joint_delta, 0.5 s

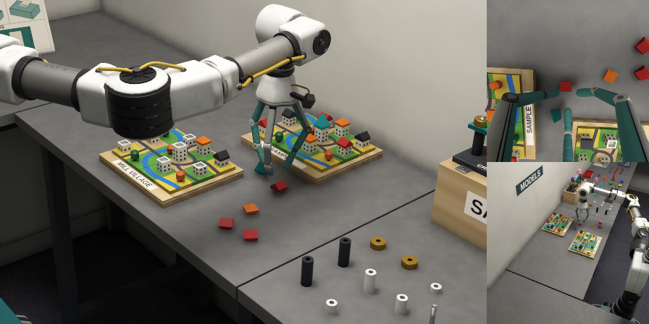R joints 98 73 -87 78 -90 96 31, 543 -500 58, -1 1 -100, -90 44 1, 37, tips 0 -25 199, 21 12 199, -22 13 200. Torso joints 276. Base. Camera -401 -1537 833, 56 67 -48, 77 -63 1

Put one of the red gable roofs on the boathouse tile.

R482502496486494475484499t500500500i500500500m500500500 B500500500
